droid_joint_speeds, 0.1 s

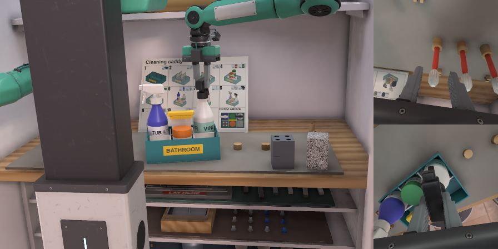R joints 57 37 -84 106 61 -84 -95, 498 -141 1026, -1 0 -100, -28 -96 0, 21. L joints -3 18 -17 109 9 -76 19, 504 231 944, 43 -3 -90, 6 100 0, 40. Torso joints 908. Base. Camera -858 -316 1287, 95 16 -28, 15 -99 -5

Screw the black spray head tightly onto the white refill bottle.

[-0.05, -0.01, -0.02, -0.06, -0.05, 0.06, -0.03, 1.00, 0.00, 0.00, 0.00, 0.00, 0.00, 0.00, 0.00, 0.64, 0.000, 0.000, 0.000, 0.00]
